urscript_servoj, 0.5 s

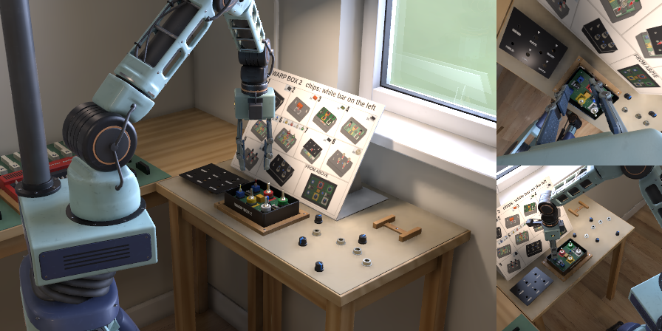R joints -13 42 31 97 -27 48 -16, 454 308 918, 0 1 -100, 95 -31 0, 47. Torso joints 383. Base. Camera -163 -1256 1650, 33 85 -41, 93 -36 0
servoj([-0.2322, 0.7377, 0.5441, 1.6865, -0.4774, 0.8439, -0.2771])
rq_move(169)
set_torso([0.383])
set_base([0.000, 0.000, 0.0000])

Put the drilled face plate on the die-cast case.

servoj([-0.4420, 0.9018, 0.6584, 1.4789, -0.6132, 0.9670, -0.5514])
rq_move(29)
set_torso([0.382])
